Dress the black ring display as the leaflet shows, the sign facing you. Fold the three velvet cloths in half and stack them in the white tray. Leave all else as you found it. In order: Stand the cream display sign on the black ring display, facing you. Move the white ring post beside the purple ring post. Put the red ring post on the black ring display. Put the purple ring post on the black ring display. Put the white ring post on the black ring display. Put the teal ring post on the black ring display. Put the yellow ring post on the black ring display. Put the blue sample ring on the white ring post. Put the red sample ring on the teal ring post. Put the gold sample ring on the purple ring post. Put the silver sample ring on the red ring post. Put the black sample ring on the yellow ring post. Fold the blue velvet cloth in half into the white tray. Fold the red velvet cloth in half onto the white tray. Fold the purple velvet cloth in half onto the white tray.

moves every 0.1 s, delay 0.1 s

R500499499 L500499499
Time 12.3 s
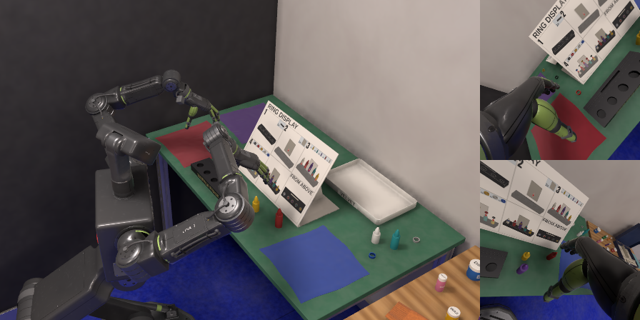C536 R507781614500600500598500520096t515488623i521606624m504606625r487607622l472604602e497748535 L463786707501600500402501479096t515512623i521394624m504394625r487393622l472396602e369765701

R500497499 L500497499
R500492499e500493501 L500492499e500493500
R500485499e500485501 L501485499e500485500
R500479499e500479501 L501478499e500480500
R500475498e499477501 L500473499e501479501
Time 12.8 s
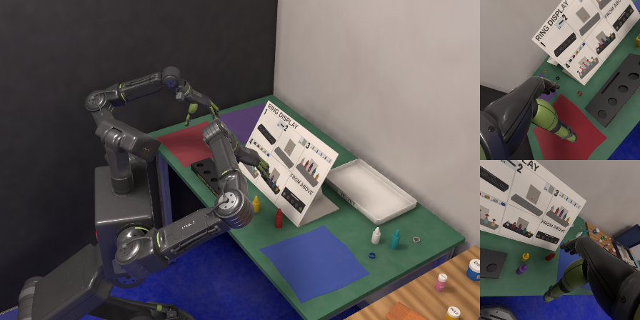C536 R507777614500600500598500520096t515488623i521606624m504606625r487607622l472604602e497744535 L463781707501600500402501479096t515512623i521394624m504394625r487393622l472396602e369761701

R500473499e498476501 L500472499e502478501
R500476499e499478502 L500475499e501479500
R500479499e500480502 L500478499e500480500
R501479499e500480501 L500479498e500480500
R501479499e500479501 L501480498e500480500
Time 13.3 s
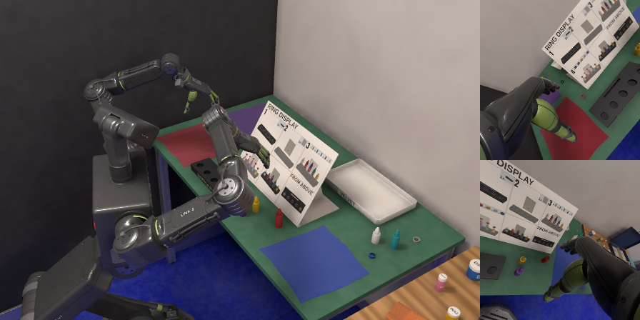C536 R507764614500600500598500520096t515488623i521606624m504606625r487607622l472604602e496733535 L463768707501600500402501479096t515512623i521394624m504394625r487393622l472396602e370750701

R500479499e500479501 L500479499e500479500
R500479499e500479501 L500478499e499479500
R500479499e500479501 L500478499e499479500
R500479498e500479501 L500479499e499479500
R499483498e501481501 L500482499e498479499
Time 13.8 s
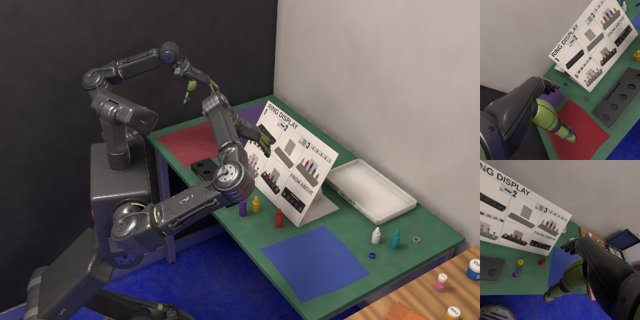C536 R507753615500600500598500520096t515488623i521606624m504606625r487607622l472604602e496721535 L463757707501600500402501479096t515512623i521394624m504394625r487393622l472396602e370739701

R499488499e501485501 L500487499e497483499
R500495499
hold
hold
hold
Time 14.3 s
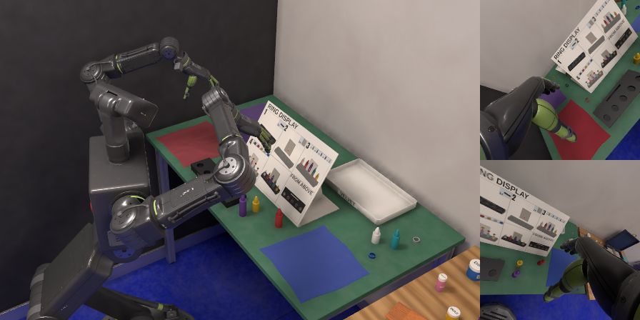C536 R507749614500600500598500520096t515488623i521606624m504606625r487607622l472604602e497715535 L463754707501600500402501479096t515512623i521394624m504394625r487393622l472396602e369732701

hold
L502500501500503500500
L504502505500507500500
L507504509500511500500
L508505512500514500500
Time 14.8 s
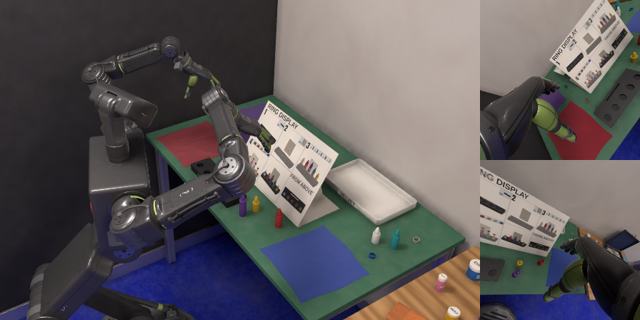C536 R507749614500600500598500520096t515488623i521606624m504606625r487607622l472604602e497715535 L464754708501600500401501486096t515512623i521394624m504394625r487393622l472396602e370733702

L509506513500515500500
L509506513500515500500
L510506513500516500500
L510505512501516500500
L509505513501515500500
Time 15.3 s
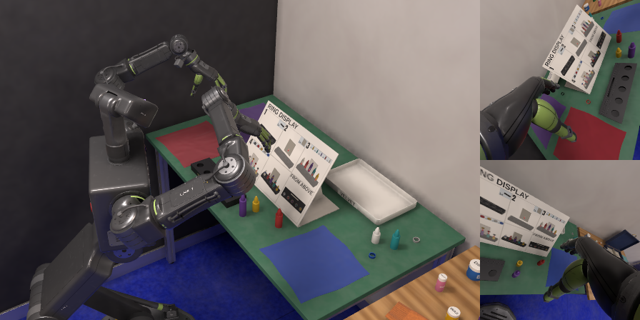C536 R507749614500600500598500520096t515488623i521606624m504606625r487607622l472604602e497715535 L470758716501600499401501515096t515512623i521394624m504394625r487393622l472396602e379741707

L509505513500515500500
L509505513500515501500
L509505512500515501500
L507504509500512500500
L505502506501509500500
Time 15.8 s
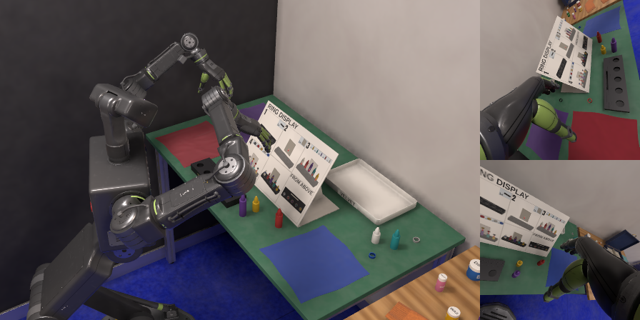C536 R507749615500600500598500520096t515488623i521606624m504606625r487607622l472604602e497715534 L475762724500600499409501542096t515512623i521394624m504394625r487393622l472396602e397755712

L502500502
L500499499
L498498499500500500500
hold
hold
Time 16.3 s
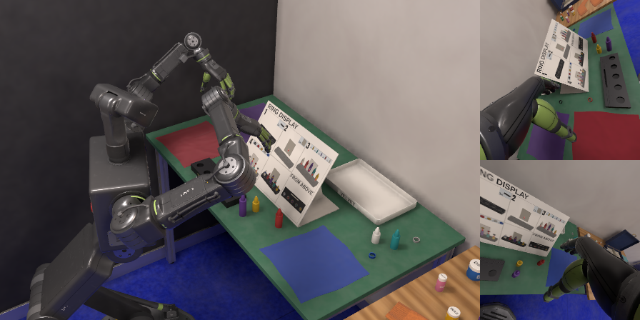C536 R507749614500600500598500520096t515488623i521606624m504606625r487607622l472604602e497715534 L476762725500600500412500547096t515512623i521394624m504394625r487393622l472396602e403758713

L500499498
hold
B502502499
B509510494
B518520488
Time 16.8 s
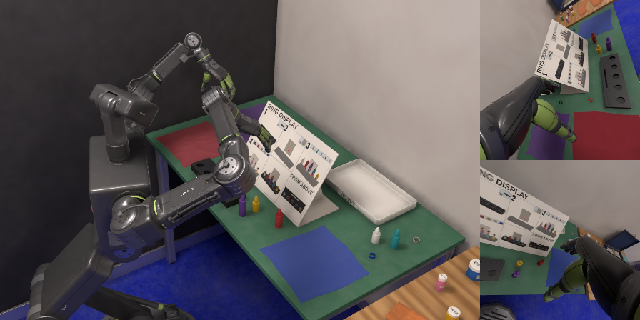C536 R507749614500600500598500520096t515488623i521606624m504606625r487607622l472604602e497715535 L477762725500600500412500547096t515512623i521394624m504394625r487393622l472396602e403758713

B527529482
B535537477
B541543473
B543545472
B542544472
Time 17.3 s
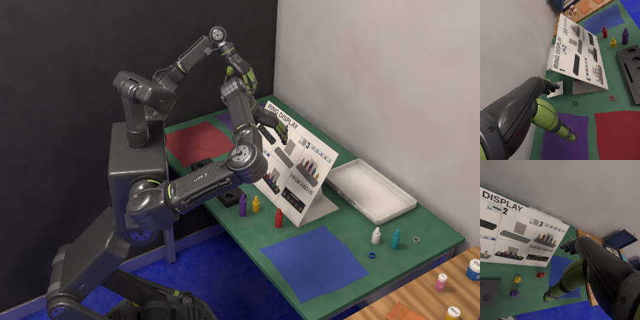C536 R524749629500600500599500512096t515488623i521606624m504606625r487607622l472604602e505715548 L502763741500600499416501554096t515512623i521394624m504394625r487393622l472396602e425758732

B540542474
B534536477
B528529482
B519520487
B509510494
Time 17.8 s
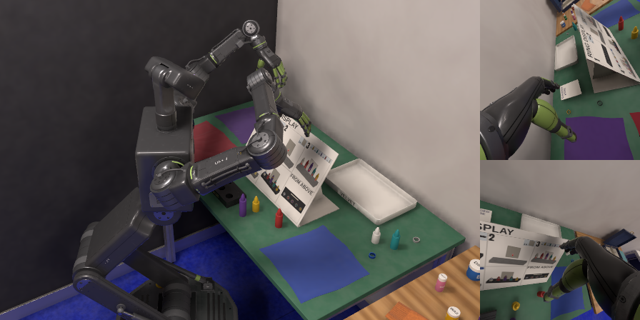C536 R543749641500600500600500504096t515488623i521606624m504606625r487607622l472604602e518715562 L530763755500600499421500561096t515512623i521394624m504394625r487393622l472396602e454758754

hold
hold
hold
hold
hold
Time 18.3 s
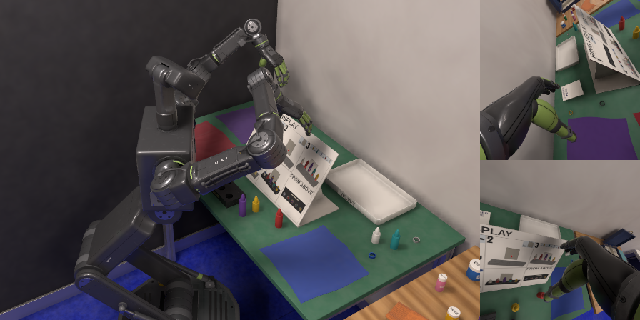C536 R542749640500600500600500503096t515488623i521606624m504606625r487607622l472604602e519715564 L531762755501600500421500561096t515512623i521394624m504394625r487393622l472396602e457758756

hold
hold
hold
R498499498 L498498498i500499500
Lt500505498i500494497m500497498r500499500
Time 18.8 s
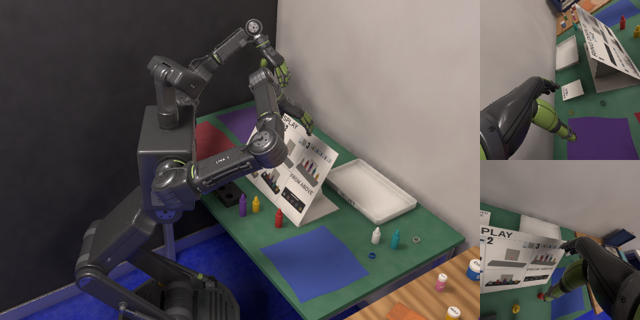C536 R543749641500600500600500503096t515488623i521606624m504606625r487607622l472604602e519715564 L532762756500600500421500561096t515512623i521394624m504394625r487393622l472396602e458758756

Lt499512494i500487493m500490494r500494497l500497498
Lt499518489i500481488m500486491r500490494l500493495
Lt501519486i500481487m500480486r500481487l498485488
Lt499512490i500487488m500486489r500486489l498484486
Lt500506494m500491493
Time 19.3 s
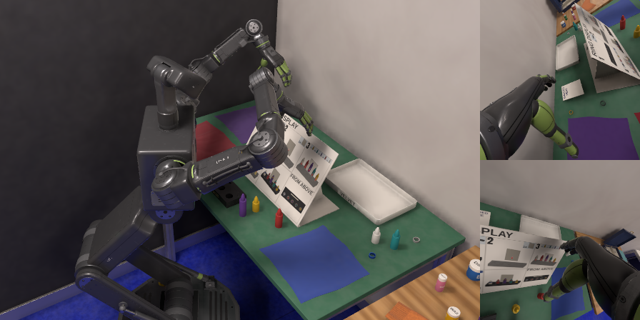C536 R543749641500600500600500503096t515488623i521606624m504606625r487607622l472604602e519715564 L532762756500600500421500561096t515533610i521375612m504375613r487378612l471385594e458758756

Lt500502497r500494494
Ll499496495
L501500498t500495505i500510508m500509507r500504504l502505505
L507503496500501500500t500489510i500510508m500510508r500508507l501503503
L514508492500503500500t500492506i500504502m500502501r500506505l501503504
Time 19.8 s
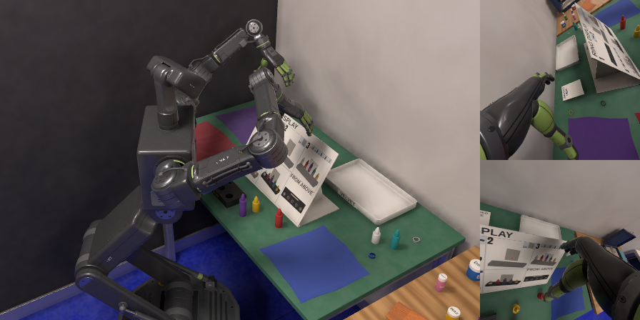C536 R543749641500600500600500503096t515488623i521606624m504606625r487607622l472604602e519715564 L532763755500600500421500561096t515534609i521376612m504374613r487373608l471380590e458758756

L522513488500504500500t500499500i500504503m500505504r500505504l500503502
L528517485500504500500t500500499r500504503
L530517485501505500500l500502502
L529517485501505500500t500498501
L529517485500505500500t500499501
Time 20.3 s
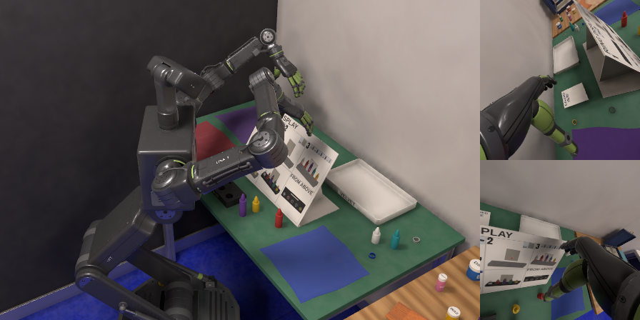C536 R543749641500600500600500503096t515488623i521606624m504606625r487607622l472604602e519715564 L546771749500600500426500568096t515528613i521382617m504381618r487381614l471384593e470764753

L529518485500505499500t500498501
L528518485501505499500t501498501i500503501m500501500
L526520486501504500500t501489505i500507503m500504501
L523522488500504500500t500499501i500499500m500499500
L519526490499503500500i500497499m500499500
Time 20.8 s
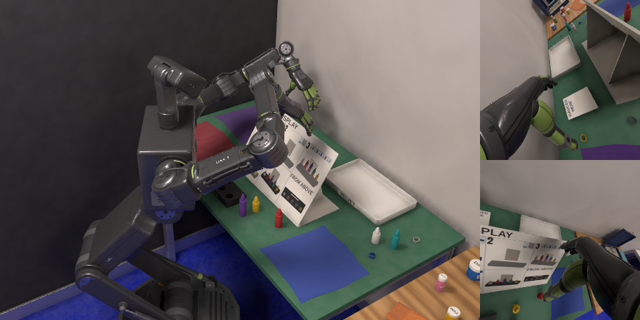C536 R543749641500600500600500503096t515488623i521606624m504606625r487607622l472604602e519715564 L562782742499600500432500573096t515521617i521386618m504384619r487381614l472385594e484768746

L515530491499503501500m500498499
L513533492
L512534493500502501500
L512534493499503501500
L512534492499503501500
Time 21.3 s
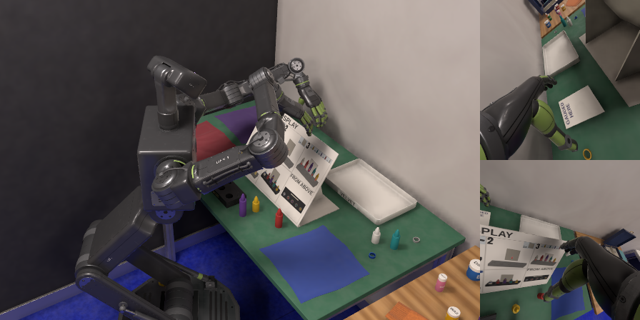C536 R543749641500600500600500503096t515488623i521606624m504606625r487607622l472604602e519715565 L570800738497600498436499577096t515524616i521382617m504382618r487381614l472385594e490773740

L511532493499502500500
L508525494500502500500
L505516496
L502507497
L500500499500500500500
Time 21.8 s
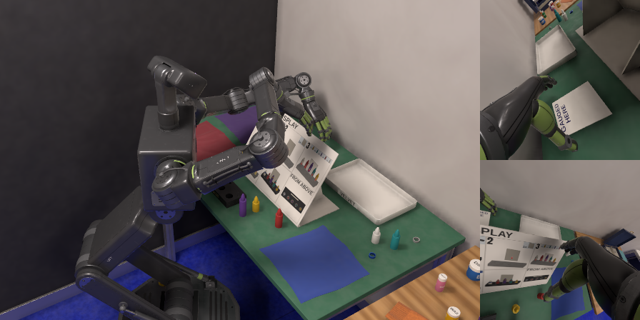C536 R543749641500600500600500503096t515488623i521606624m504606625r487607622l472604602e519715565 L575814736496600497439500579096t515524616i521382617m504382618r487381614l472385594e496777735

L499498499
hold
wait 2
L498497498
hold
L498497498
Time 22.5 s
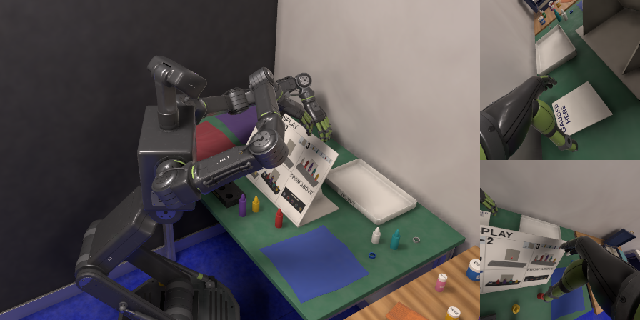C536 R543749641500600500600500503096t515488623i521606624m504606625r487607622l472604602e519715565 L575813735496600497439500579096t515524616i521382617m504382618r487381614l472385594e496777734

hold
hold
hold
L499503500t500496503i500504503m500504503r500504503l500503503
L499508500t500493503i500505502m500502501
L498513499t500499500i500504502m500503502
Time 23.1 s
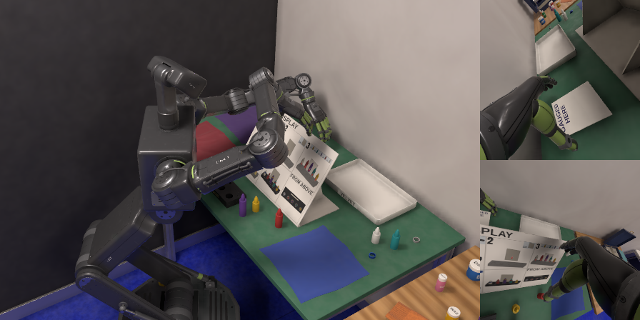C536 R543749641500600500600500503096t515488623i521606624m504606625r487607622l472604602e519715565 L575814736496600497439500579096t515522617i521384618m504384619r487383616l471386595e496777735

L498517499t500497501i500503501m500501500
L498519500t501490503i500507503m500504501
L498519500t500500501i500499500m500501501
L498515500500499500500t500497502i500501501m500502501
L499510499t500506498i500496498m500499500
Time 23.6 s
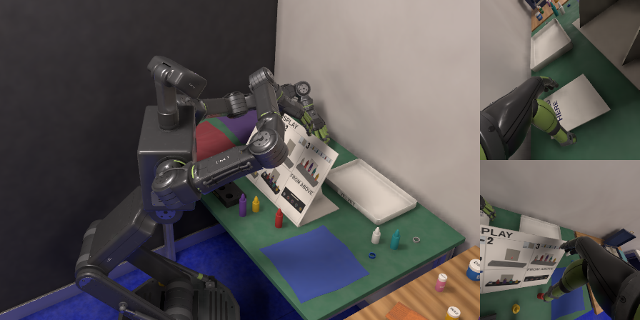C536 R543749641500600500600500503096t515488623i521606624m504606625r487607622l472604602e519715565 L575824736496600497439500579096t515516620i521389621m504387621r487385617l472388597e495781733

L499504499i500498499m500499500
hold
hold
Lt500495503i500505503m500506503r500506504l500505503
Lt500489506i500511506m500512505r500512505l500510507
Lt500489505i500512505m500512504r500513504l500510506
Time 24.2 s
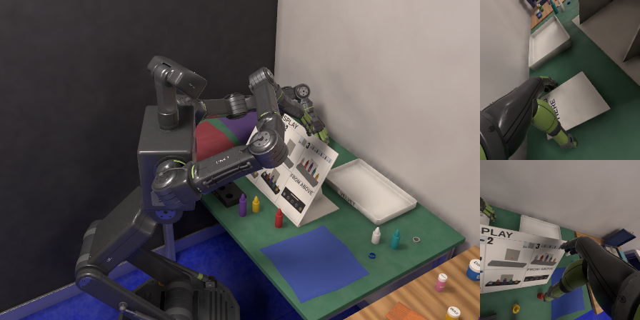C536 R543749641500600500600500503096t515488623i521606624m504606625r487607622l472604602e519715565 L575827736496600497438500579096t515519619i521387620m504387621r487386618l472389598e495782733

Lt500489503i500512503m500510502r500512501l501509505
Lt500496501i500502500m500498500r500503500l501503502
Lt500486504i500502501m500498500
Lt500477505i500505501m500500501
Lt501476505i500507502m500503501r500503501
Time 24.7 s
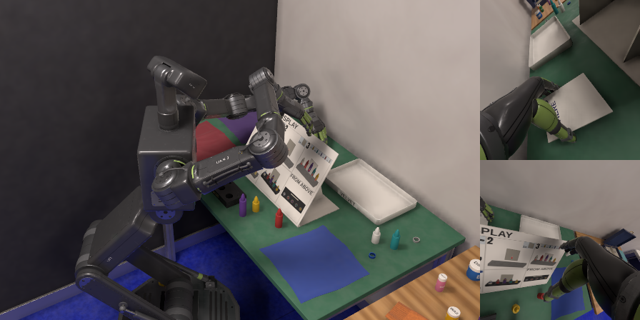C536 R543749641500600500600500503096t515488623i521606624m504606625r487607622l472604602e519715565 L575826736496600496438500579096t515512623i521397625m504396625r487399622l472400604e495782733

Lt501477504i500513503m500506500l500502501
Lt500479504i499515504r500506501
hold
hold
L498500499i500513503m500503500
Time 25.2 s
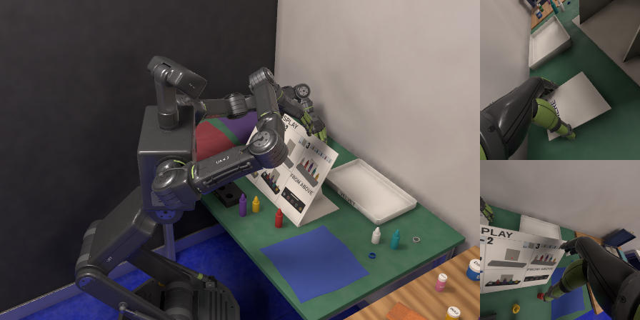C536 R543749641500600500600500503096t515488623i521606624m504606625r487607622l472604602e519715565 L575826736495600497438500579096t516510624i521396625m504399626r487398621l472401605e495782733

hold
hold
hold
Lt498478503r501505501
hold
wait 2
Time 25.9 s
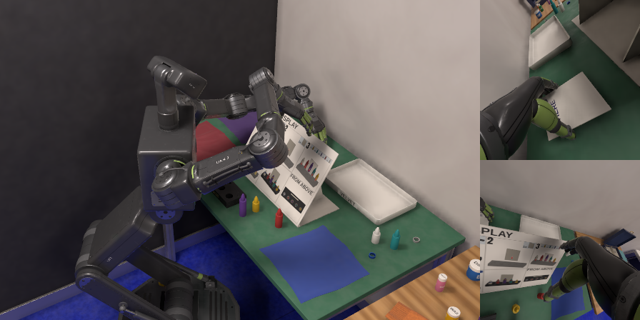C536 R543749641500600500600500503096t515488623i521606624m504606625r487607622l472604602e519715565 L575826736495600497438500579096t515509624i521396625m504399625r488398621l472401605e495782733

L499497499
L499495499
L499493499
L499490499
L499489499
L499488499
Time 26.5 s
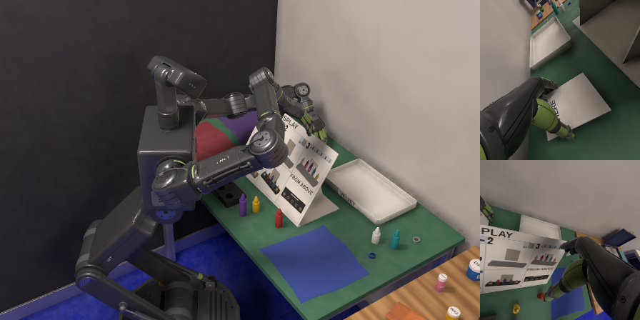C536 R543749641500600500600500503096t515488623i521606624m504606625r487607622l472604602e519715565 L575825736495600497438500578096t514509624i521396625m504399625r488398621l472401605e495781733

L498487500
L497485501t500479504m501504501r500506501
L495482501e497492506
L495480502
L495480503t501484502i500508502m500503500r500502500l500501500
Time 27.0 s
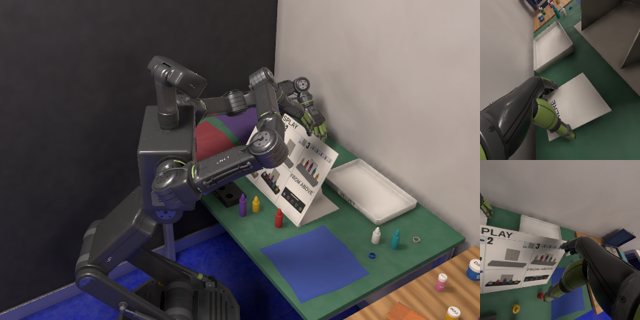C536 R543749641500600500600500503096t515488623i521606624m504606625r487607622l472604602e519715565 L574818737496600497438500579084t514501626i521402626m504401626r488401622l472401605e494779735

L495481502t501493500i500504501r500501500
L495484502t500516497i500495498m499500499r500499499
L496488501t500518496
L498493500t500515497i500493498
Lt500498500i500499500m500502500
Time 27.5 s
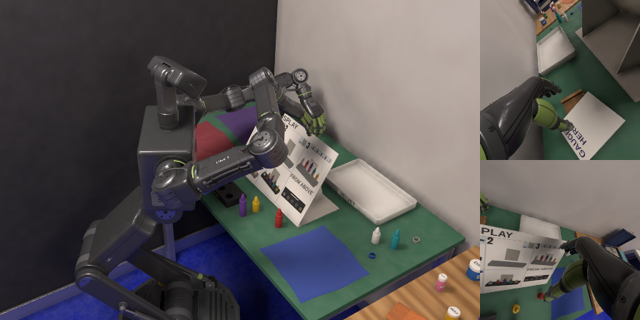C536 R543749641500600500600500503096t515488623i521606624m504606625r487607622l472604602e519715565 L572809739496600497438500579079t515498626i521406627m504403626r488403622l472403605e493776738

Lt500501500i500500499m501500500
Ll500502501
Lm500499500
L498499500500499499500t500502499i500499500l500501501
L495501503499497498500
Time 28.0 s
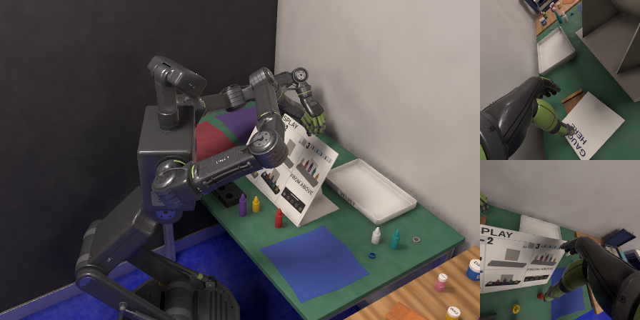C536 R543749641500600500600500503096t515488623i521606624m504606625r487607622l472604602e519715565 L572809739496600497438500579084t515502625i521404625m504403625r488403621l472404606e493776737

L491503507497495496500l500499500
L488505511495492493500l500498499
L485507513494490491500
L484508515494490490500
L484507515494490490500
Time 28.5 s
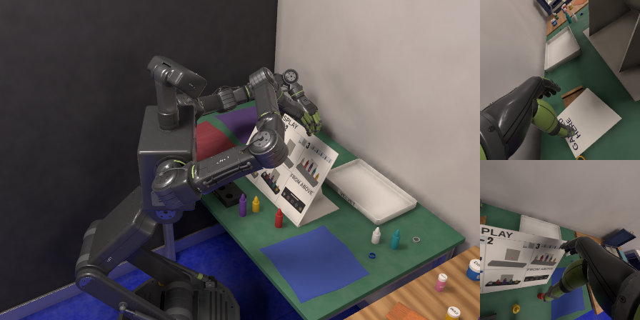C536 R543749641500600500600500503096t515488623i521606624m504606625r487607622l472604602e519715565 L568812743506599490430511571085t515503624i521403625m504403625r488403621l472403606e482781743

L484507514494490491500
L485508513494490491500
L487509511495490492500
L489509509496492493500
L493510506497496496500
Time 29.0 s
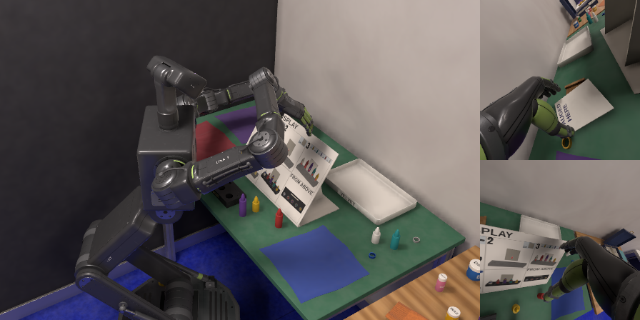C536 R543749641500600500600500503096t515488623i521606624m504606625r487607622l472604602e519715564 L561816751525595483422530555085t515503624i521403625m504403625r488403621l473403606e463786748

L496511502499499499500
L498511500
L499511499
L499509499
L499505499
